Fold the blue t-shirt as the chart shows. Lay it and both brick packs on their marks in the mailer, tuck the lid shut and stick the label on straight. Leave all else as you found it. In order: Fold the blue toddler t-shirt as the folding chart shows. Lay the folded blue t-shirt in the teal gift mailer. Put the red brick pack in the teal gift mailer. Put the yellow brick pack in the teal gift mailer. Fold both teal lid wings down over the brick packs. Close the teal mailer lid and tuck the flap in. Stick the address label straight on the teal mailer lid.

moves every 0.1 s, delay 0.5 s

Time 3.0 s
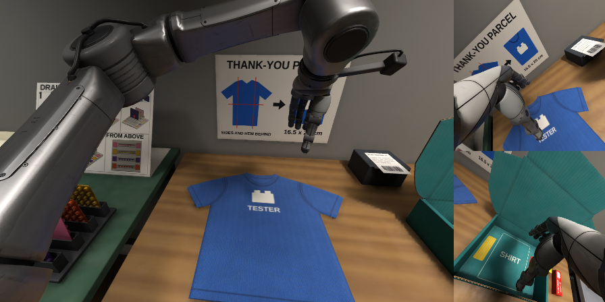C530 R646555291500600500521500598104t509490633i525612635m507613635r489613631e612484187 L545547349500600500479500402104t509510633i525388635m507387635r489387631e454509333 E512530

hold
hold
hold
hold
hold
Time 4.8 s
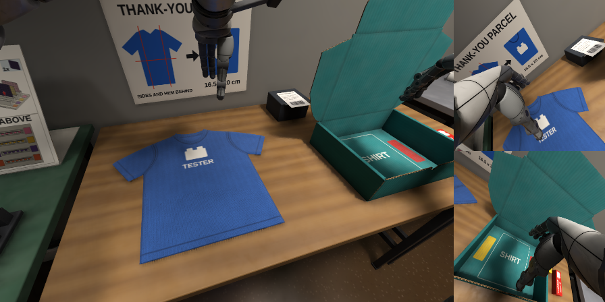C537 R594552356500600500469500595104t509490633i525612635m507613635r489613631e616481249 L478545356500600500531500405104t509510633i525388635m507387635r489387631e407506296 E482536

hold
hold
hold
hold
hold
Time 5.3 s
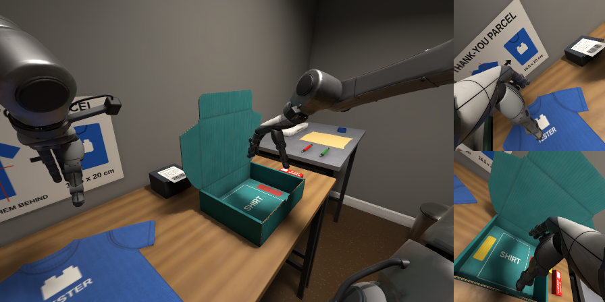C521 R527559383500600500430500571104t509490633i525612635m507613635r489613631e594488297 L422551330500600500570500429104t509510633i525388635m507387635r489387631e386513245 E456520

R500497499 L500498498
R500493499e499495503 L500494498e500496501
R500488499e500489503 L500488499e500489501
R501482498e500483503 L500482499e500483501
R501477498e499480502 L500478498e501480501
R500473498e498478501 L500473498e501478501
R500474498e498478502 L500474498e501479501
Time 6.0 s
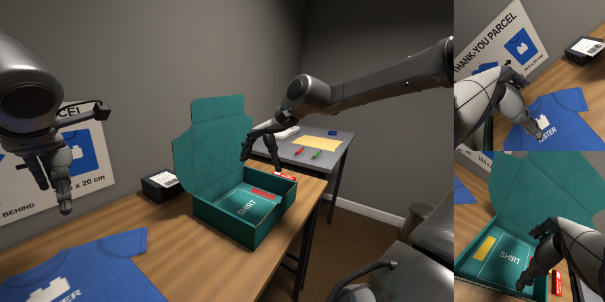C520 R525558383500600500429500571104t509490633i525612635m507613635r489613631e593488298 L421551329500600500571500429104t509510633i525388635m507387635r489387631e385513244 E455520

R500476499e499479502 L500476499e501479501
R500479499e499481503 L500480499e501481501
R500480499e499481503 L500480499e500482501
R500480498e500481503 L500480498e500482501
R500479498e500480503 L500480498e500481501
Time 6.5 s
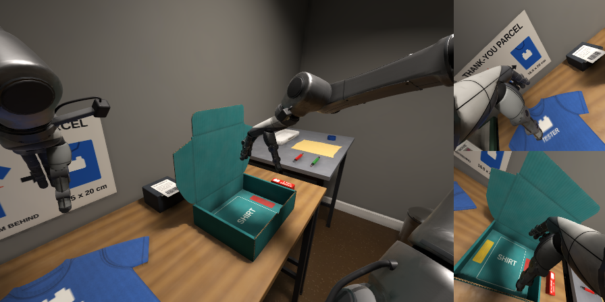C520 R525557383500600500429500571104t509490633i525612635m507613635r489613631e593488297 L421550329500600500571500429104t509510633i525388635m507387635r489387631e386513244 E455520

R500479498e499480503 L500479498e500480501
R500478498e499480503 L500478498e501480501
R500479498e499480503 L500479498e501481501
R500479499e499480503 L500480499e500481502
R500479499e499480503 L500480499e500481502
